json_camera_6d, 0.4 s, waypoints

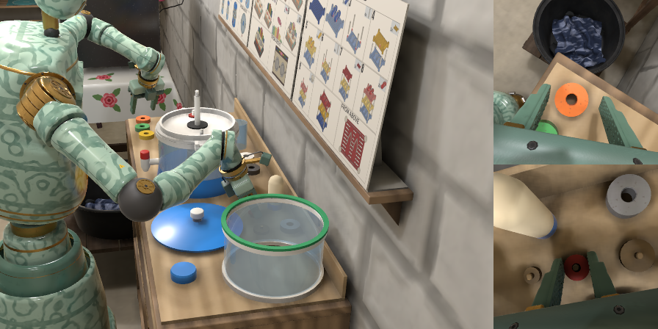R 22 117 1639, 39 78 49, 23 44 -87, 31. L -359 -195 2191, -24 66 71, 84 -22 49, 64. Base. Camera 848, 2 -90 -44
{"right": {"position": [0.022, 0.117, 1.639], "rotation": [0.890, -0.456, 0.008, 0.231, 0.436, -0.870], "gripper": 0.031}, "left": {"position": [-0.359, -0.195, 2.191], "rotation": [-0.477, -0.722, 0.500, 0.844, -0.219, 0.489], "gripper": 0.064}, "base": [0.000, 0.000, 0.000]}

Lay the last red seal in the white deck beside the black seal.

{"right": {"position": [0.020, 0.100, 1.632], "rotation": [0.890, -0.456, 0.008, 0.231, 0.436, -0.870], "gripper": 0.025}, "left": {"position": [-0.359, -0.195, 2.192], "rotation": [-0.477, -0.722, 0.500, 0.844, -0.219, 0.489], "gripper": 0.064}, "base": [0.000, 0.000, 0.000]}
